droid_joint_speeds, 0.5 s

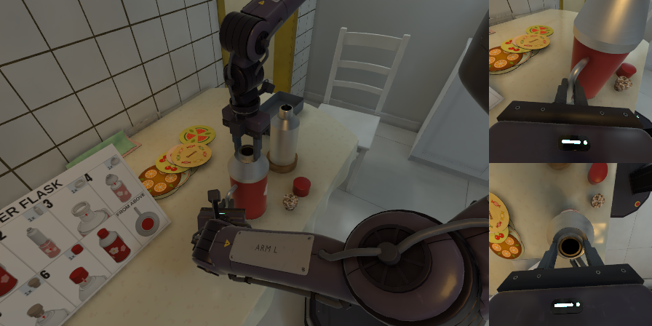R joints 91 15 -113 76 -68 6 86, 527 -71 255, 0 0 -100, -91 41 0, 51. L joints 49 18 -83 37 -30 41 -155, 570 17 127, 13 -87 -47, -99 -14 0, 11. Torso joints 910. Base. Camera 415 413 689, 17 -70 -70, -98 -20 -4

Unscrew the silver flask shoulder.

[0.20, -0.08, -0.32, 0.08, 0.26, 0.21, -1.56, 0.63, 0.00, 0.00, 0.00, 0.00, 0.00, 0.00, 0.00, 1.00, -0.001, 0.000, 0.000, 0.000]
